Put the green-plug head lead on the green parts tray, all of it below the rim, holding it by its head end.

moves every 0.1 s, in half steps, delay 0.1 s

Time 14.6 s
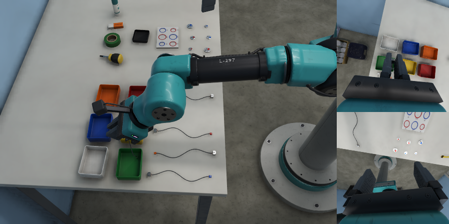C557 R518649455500600500471500596094 L456666344429571501501500600011

L468544476502500521500
L476546489501500516500
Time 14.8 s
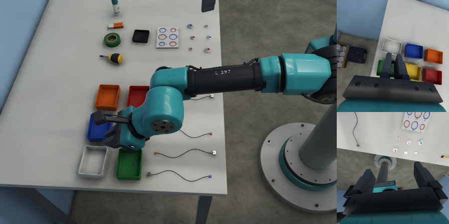C557 R518649455500600500471500596094 L452671342424565501501500600011

L483548502500500510500
L489548514
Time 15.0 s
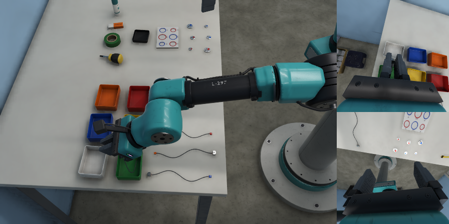C557 R518649455500600500471500596094 L450676341421561501501500600011

L490548520
L490546530
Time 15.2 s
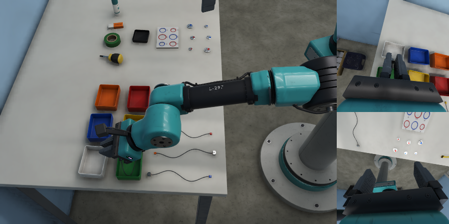C557 R518649455500600500471500596094 L449681343420560501501500600011

L490546533
L495544536
